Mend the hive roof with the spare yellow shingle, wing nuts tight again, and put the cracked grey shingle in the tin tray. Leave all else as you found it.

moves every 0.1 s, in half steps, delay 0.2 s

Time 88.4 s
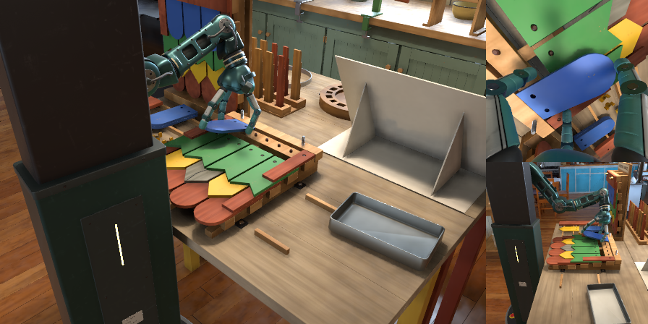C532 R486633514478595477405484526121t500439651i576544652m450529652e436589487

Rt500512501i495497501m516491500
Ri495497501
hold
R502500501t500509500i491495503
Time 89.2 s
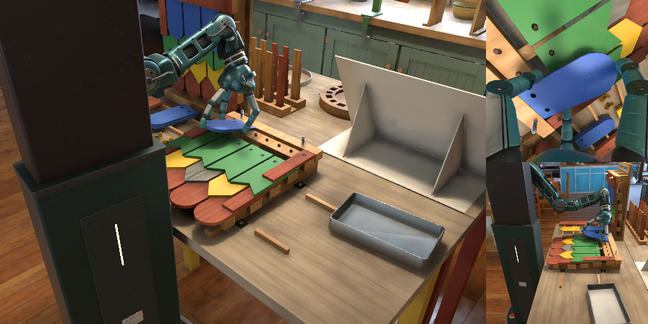C532 R486633514478595477405484526110t500450652i577545650m456525653e436589487

hold
Rt500496501i505503498
Rt500493501i511507495
Rt500491500i515508492
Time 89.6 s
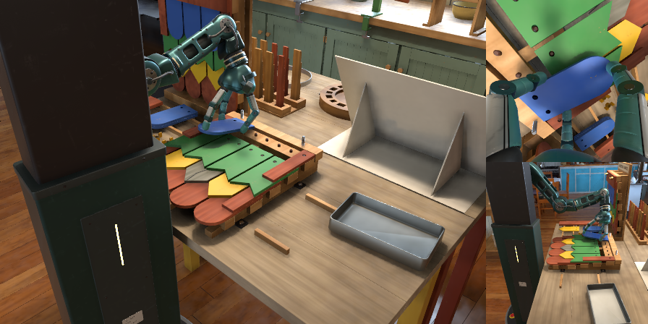C532 R486633514478595477405484526102t500454652i567539655m453527654e436589487

Ri506504497
Rt500504499i499500500
Ri501500500m503498499
Rt500507500m503498498
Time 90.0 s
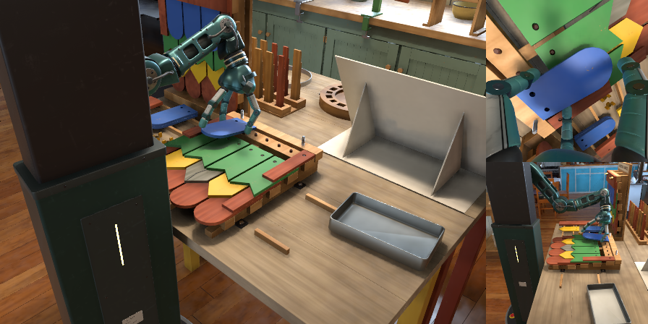C532 R487633514478595477405484526112t500443652i579546650m461523653e436589487

Ri502501499m504497497
Rm506496497
Rm509495498
Rm511494499
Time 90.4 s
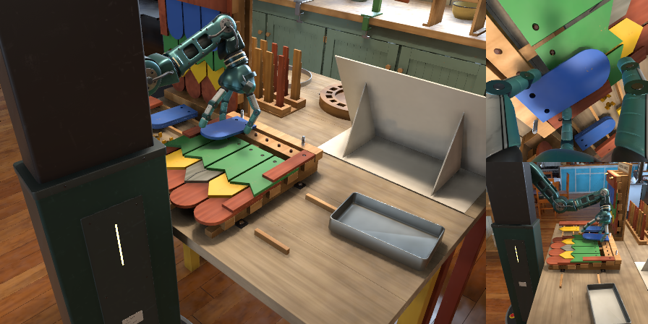C532 R487633514478595477405484526113t500445652i579546649m459524652e436589487

hold
hold
hold
hold
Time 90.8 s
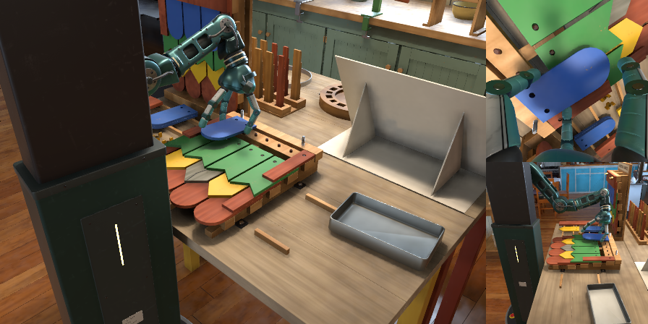C532 R487633514478595477405484526112t500444652i580546649m461523652e436589487

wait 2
R500498500499500502500
R498494499497500503500
R497488497
R495484496500500500500
R493472492511500490500
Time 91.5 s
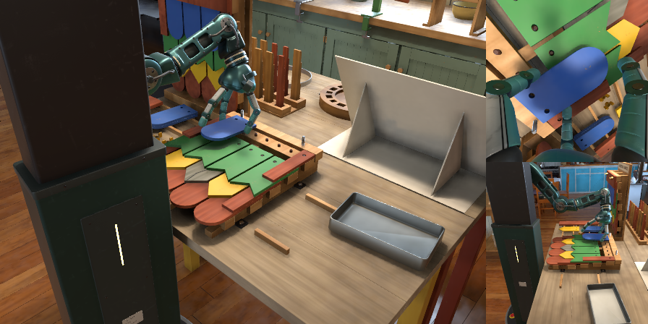C532 R486632514477594476405484526112t500443652i580546649m461523652e436589488

R490462489519500482500
R491472491516500485500
hold
hold
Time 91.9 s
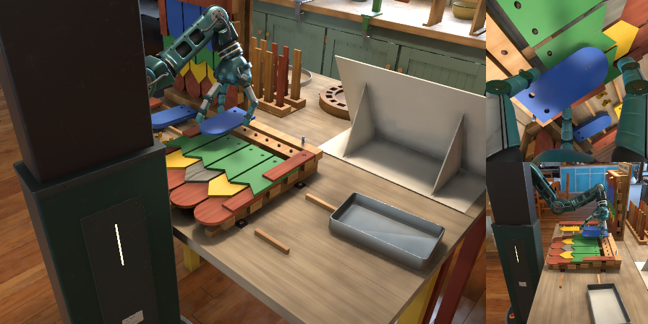C532 R485626512486598485404490525112t500443652i580546649m461522652e432593483

hold
R502500501
R497498501500498500500
R487498509500494500500
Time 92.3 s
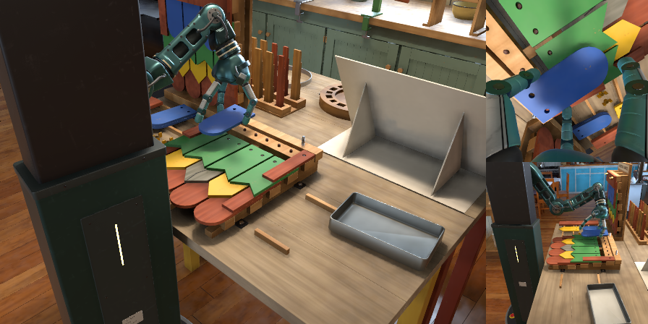C532 R485626513486598485404490525112t500443652i580546649m461522652e432593483

R476500524500490500500
R462500540498484499500
R452500553498480499500
R443500562498480499500
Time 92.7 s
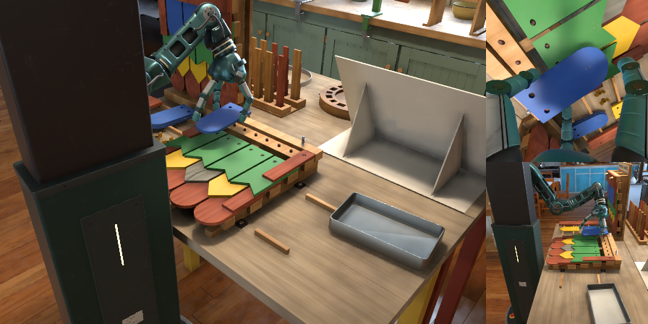C532 R480626517487598484402490518112t500443652i580546649m461522652e429593485

R437500566498482499500
R433500569498488499500
R433500570
R434500571501502498500
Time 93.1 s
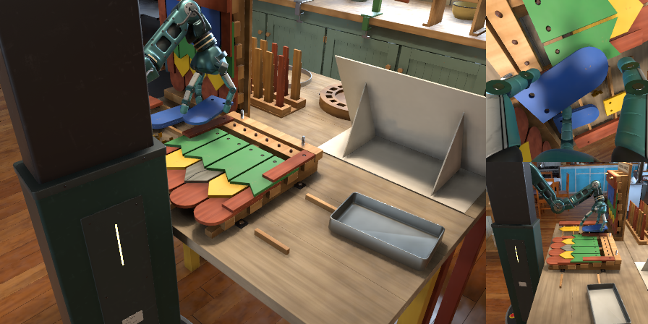C532 R468626531491598481400492505112t500443652i580546649m461522652e423593491

R434500571501510498500
R435498569498518499500
R435500569498524499500
R439506567498530499500
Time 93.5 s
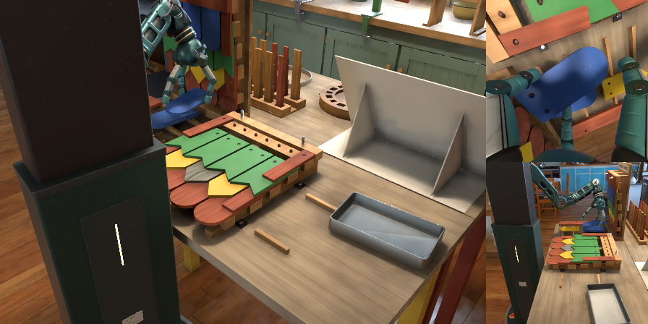C532 R453626546491598481401493512112t500443652i580546649m461522652e418588501

R443516562500532500500
R457542546500524500500
R471566529500516500500
R485568513
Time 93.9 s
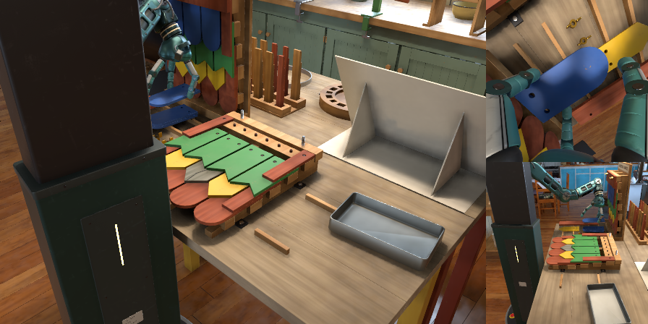C532 R442630559488598482405494532112t500443652i580546649m461522652e415580511

R496556505
R500542500
R501530498
R500516500
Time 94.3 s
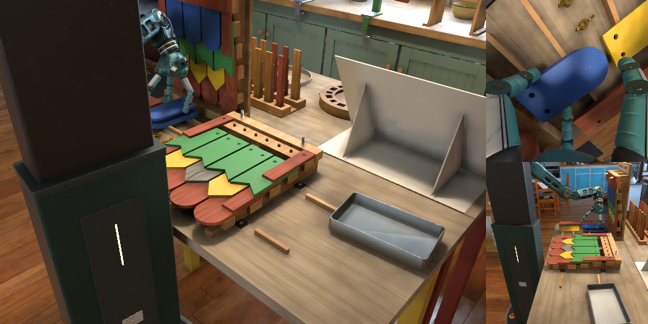C532 R440643561487598482407494535112t500443652i580546649m461522652e415577514

hold
hold
hold
Rt500487500i501500499m483510500
Rt500481499
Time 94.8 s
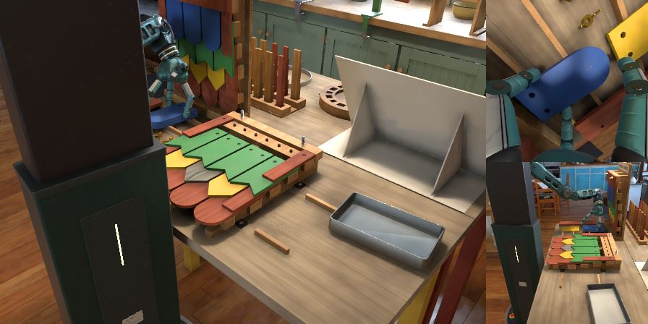C532 R440645561487598483406494535112t500443652i580546649m461522652e415577514

Rt500476497m482511499
Rt500495499m483510497
Rt500508501m489506499
Rt500513502m493504500
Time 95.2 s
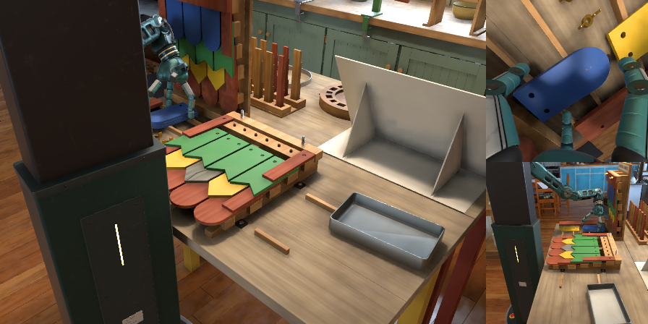C532 R440645561487598483406494535141t500423651i580546648m443533652e415577514

Rt500509501m496502501
Rt500505500m496502501
Rt500504499m495503500
Rt500504499m495503499
Rm494503499
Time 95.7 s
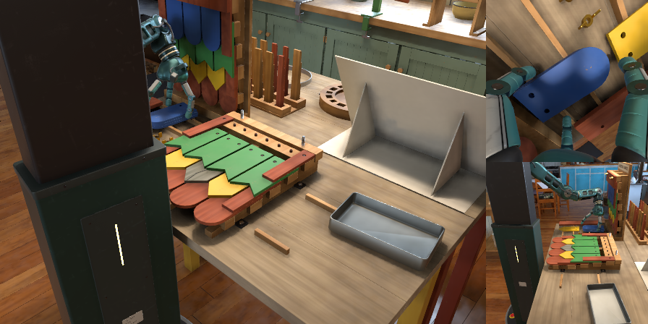C532 R440645561487598483406494535139t500438652i580546648m431540652e415577514

Rt500501500m494503499
R501492498m495503499
R503456497m495503499
R509422491501500498500m495503499
R527424466500496496500
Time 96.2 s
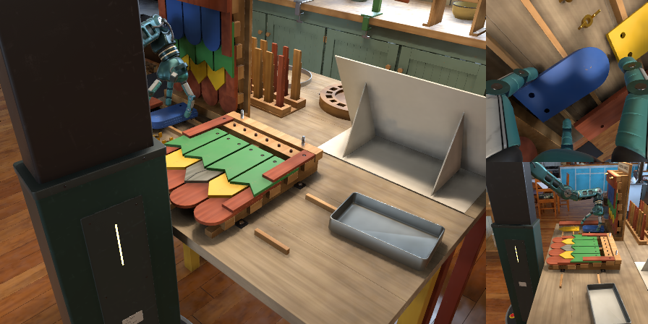C532 R440643560487598482406494535143t500440652i580546648m425543650e415578513

R544448437499490493500
R557476418498490490500
R565492411499490488500
R567500412499492488500
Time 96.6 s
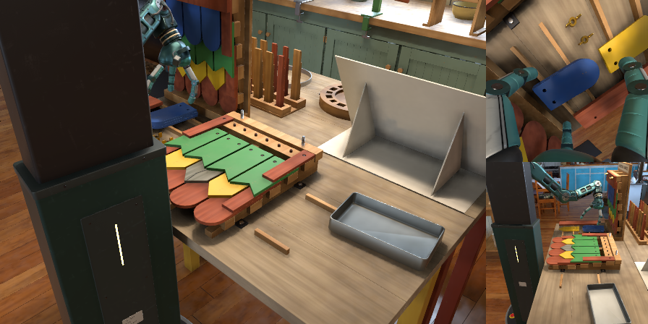C532 R447630552492598483405497531147t500440652i580546648m420546649e416587503

R565500411501494489500
R564500413501496489500t500501500
R564502413501500489500
R564502413501504489500
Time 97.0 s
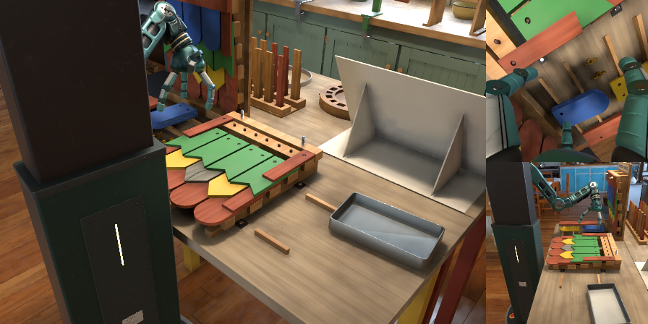C532 R461629533500599483404505526147t500440652i580546648m420546649e417595489

R564500413501508487500
R563500415501512487500
R564500413499516488500
R566500414499520488500
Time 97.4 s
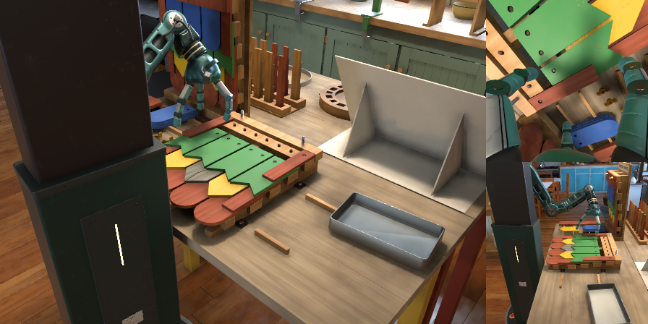C532 R475629515508599485405512530146t500440652i580546648m420546649e419600478

R566500414501522487500
R565500415501526487500
R563500415501530489500
R563502415499532488500
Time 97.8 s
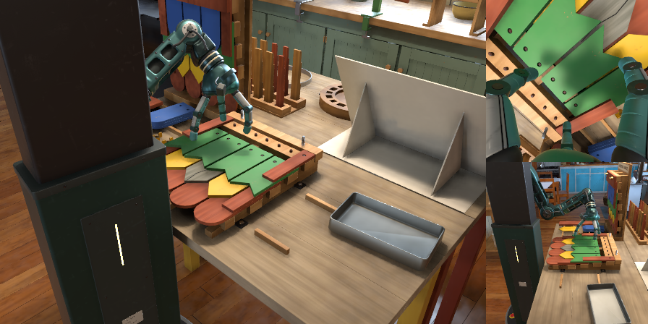C532 R489629496513598484412519544146t500440652i580546648m420546649e421601471

R562504418499530488500
R549510437498524490500
R535514457499518493500
R516510479
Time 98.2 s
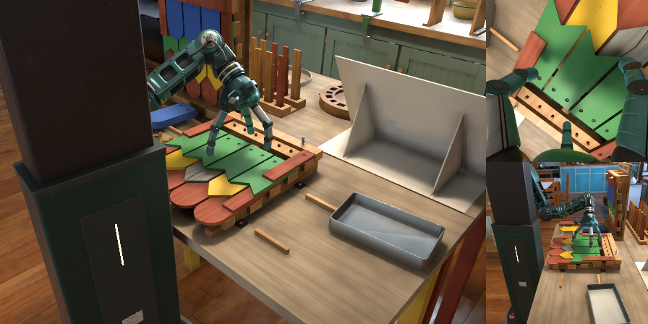C532 R502630479516597481425525562146t500440652i580546648m420546649e427600468

hold
hold
hold
hold
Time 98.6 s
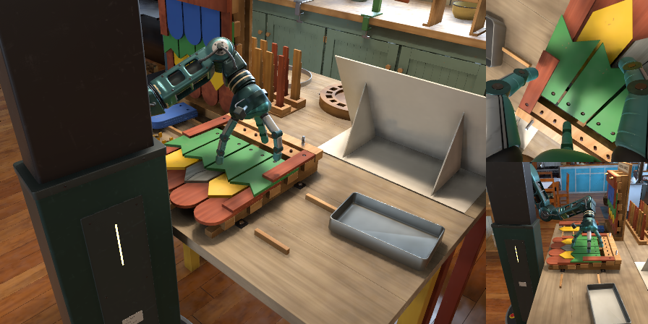C532 R505632474517596479429526566146t500440652i580546648m420546649e428600467

hold
hold
R500512500
R500526500
R498532499501502498500
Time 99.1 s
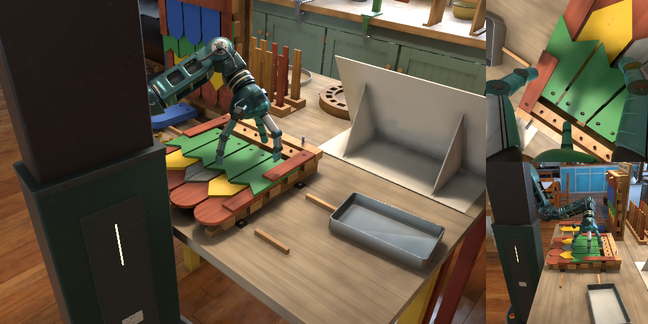C532 R505633475517596479429527566146t500440652i580546648m420546649e427600467

R500528500
R500516500
hold
hold
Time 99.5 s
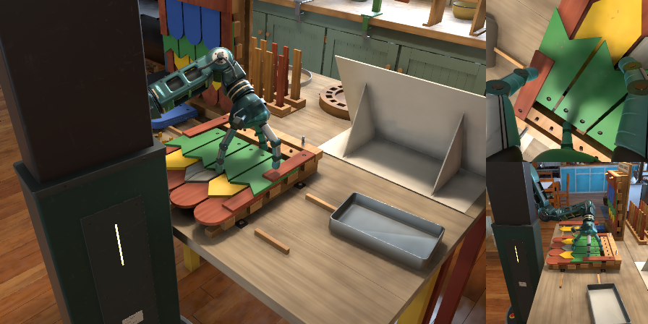C532 R505638474518596479430527566146t500440652i580546648m420546649e426600467

hold
Ri491495504m508495503
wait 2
Ri489494505m506497502
Ri485491506m508496503
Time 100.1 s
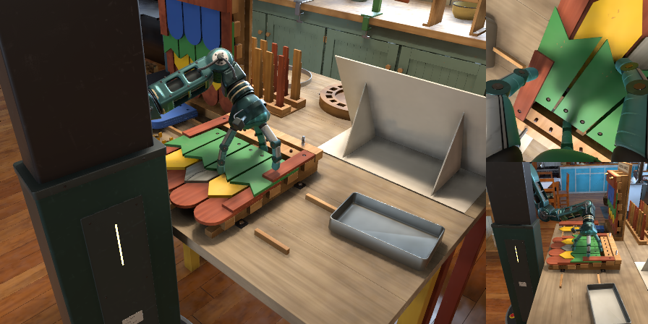C532 R505638474517596479430527566138t500441652i576544650m426543651e426600467

Rm510494503
Rt500499500m512493504
Rm514492504
Rm516491505
Rt500499500m517490505
hold
Rm516491505
Rm515491505
R499502497m514492505
R497502497
R498498495505500494500
R496492494512500488500
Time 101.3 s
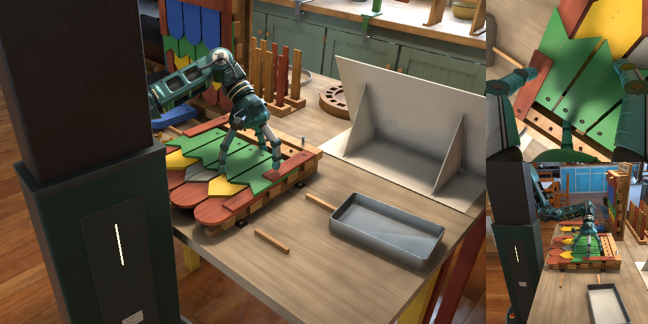C532 R505638475517596479430527566137t500439652i575543651m427542652e426600467

R494488493517500482500m502499501
R496488494517500482500m503498501
R499488497512500488500m504498501
R502488501502500496500m508495503
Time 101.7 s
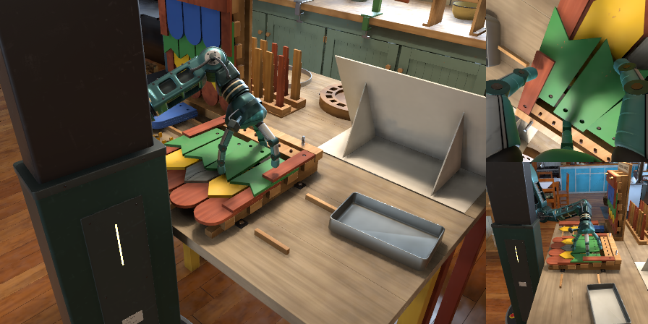C532 R504635474526596489432527569138t500439652i574543651m426543651e421602463

R506480505489500510500m513493504
R507470508480500519500m517490506
R504476506484500515500m518490506
hold
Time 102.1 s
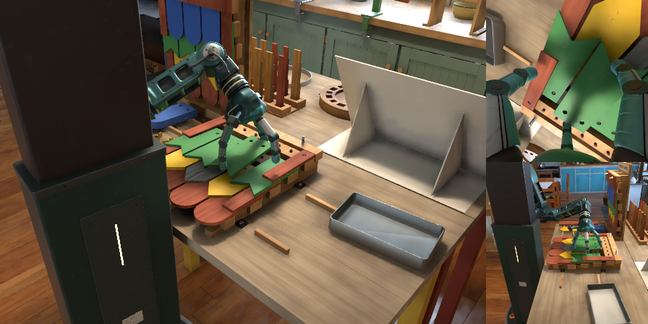C532 R505631474521596483431527567137t500439652i572542652m425543651e426600466

R498498499
hold
R499500502
R492500514500496500500
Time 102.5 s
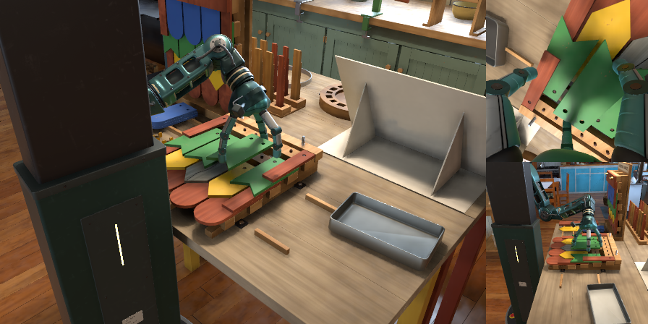C532 R505630474519596480430527567137t500439652i574543652m426542651e427600467

R482500529500492500500
R470500546500486500500
R460500559500482500500
R451500574500478500500
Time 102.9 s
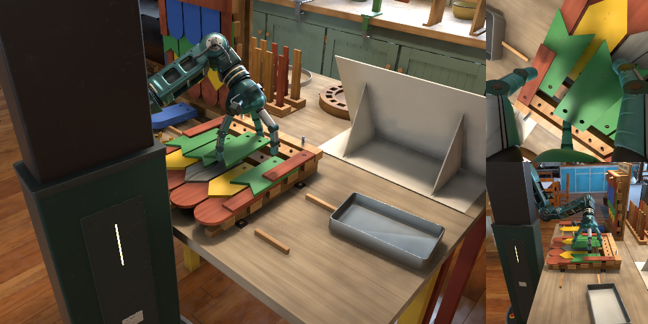C532 R502630480520596481427527562137t500439652i574543652m427542651e425600468

R444500584499476502500
R440500592499474502500
R442500592501472503500
R440500592502472501500
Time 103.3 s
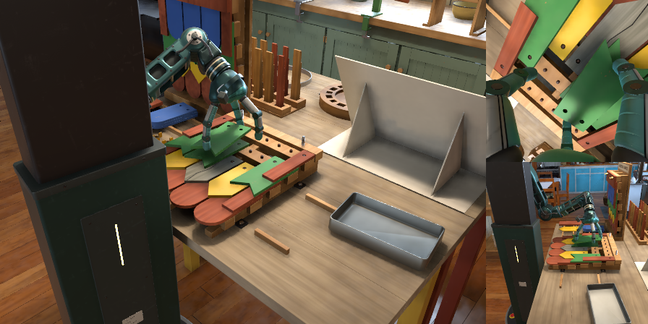C532 R491630498523596484417528548137t500439652i574543652m427542651e419601471

R440500592502474501500
R440500592501474503500
R442500592501474503500
R440500592499472502500
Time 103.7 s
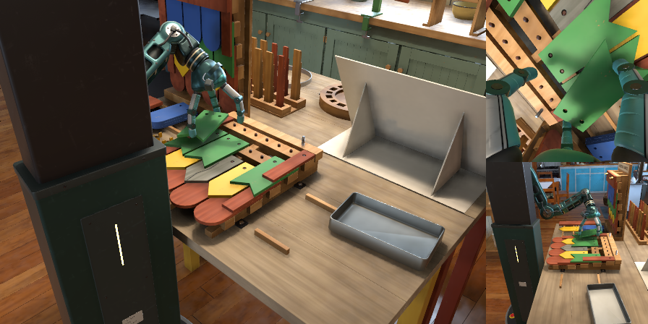C532 R478630517525596489409527531137t500439652i574543652m427542651e415601476

R440500592499472502500
R441498590502474501500
R441500590502474501500
R441500590501472503500
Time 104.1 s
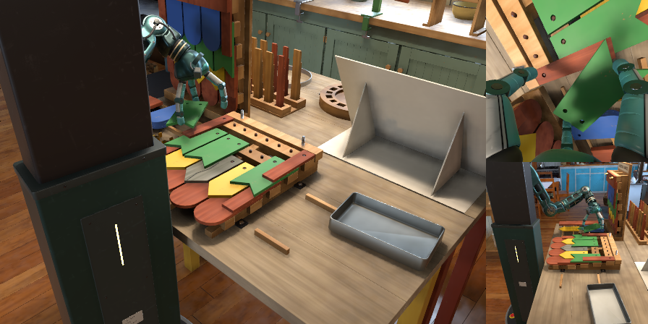C532 R465630537526596493404527512137t500439652i574543652m427542651e411599484

R443502591501474503500
R445518587501476503500
R452534577502478501500
R470546546502484501500
